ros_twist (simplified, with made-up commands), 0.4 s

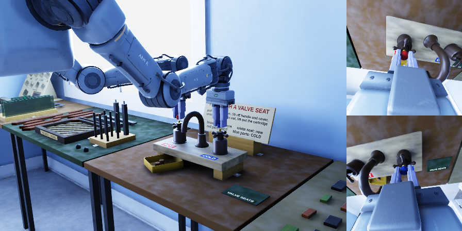R 644 -116 184, 0 0 -100, 1 -100 0, 21. L 643 96 183, 0 0 -100, 1 -100 0, 21. Base. Camera -298 -852 496, 67 70 -23, 72 -70 -4

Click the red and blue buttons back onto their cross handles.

right_twist: {linear: {x: -0.008, y: 0.000, z: -0.052}, angular: {x: 0.00, y: 0.00, z: 0.00}}
right_gripper: {position: 0.010}
left_twist: {linear: {x: -0.007, y: -0.002, z: -0.052}, angular: {x: 0.00, y: 0.00, z: 0.00}}
left_gripper: {position: 0.010}
cmd_vel: {linear: {x: 0.000, y: 0.000}, angular: {z: 0.000}}
